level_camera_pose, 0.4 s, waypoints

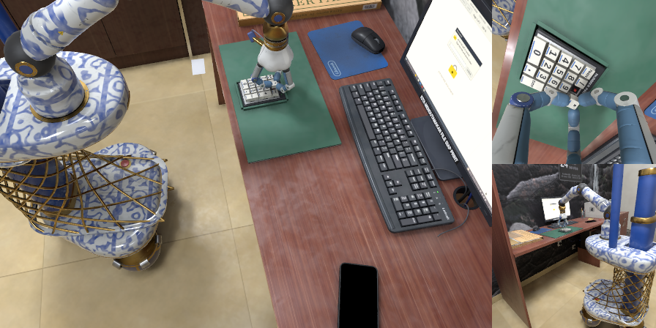R 42 872 787, 0 100 -1, 98 0 20, 16, tips 0 -16 132, 14 8 133, -14 8 133. Base. Camera 1672, -4 85 52, 100 4 0
R510718447500600499598500520016t500500500i500500500m500500500 B500500500

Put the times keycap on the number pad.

R510719448500600500598500520001t500503498i495498497m505498497
